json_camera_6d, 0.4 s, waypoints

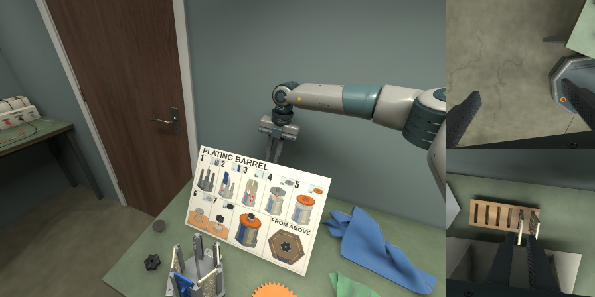R 187 45 735, -4 83 56, 90 28 -34, 20. L -546 93 317, 0 84 54, 100 -4 7, 128. Base. Camera 623, 0 -84 -54
{"right": {"position": [0.187, 0.045, 0.735], "rotation": [0.444, -0.488, 0.752, 0.895, 0.283, -0.345], "gripper": 0.020}, "left": {"position": [-0.546, 0.093, 0.317], "rotation": [-0.079, -0.540, 0.838, 0.997, -0.043, 0.066], "gripper": 0.128}, "base": [0.000, 0.000, 0.000]}

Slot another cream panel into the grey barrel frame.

{"right": {"position": [0.184, 0.097, 0.770], "rotation": [0.444, -0.487, 0.752, 0.895, 0.283, -0.344], "gripper": 0.020}, "left": {"position": [-0.545, 0.093, 0.317], "rotation": [-0.079, -0.539, 0.838, 0.997, -0.042, 0.066], "gripper": 0.128}, "base": [0.000, 0.000, 0.000]}
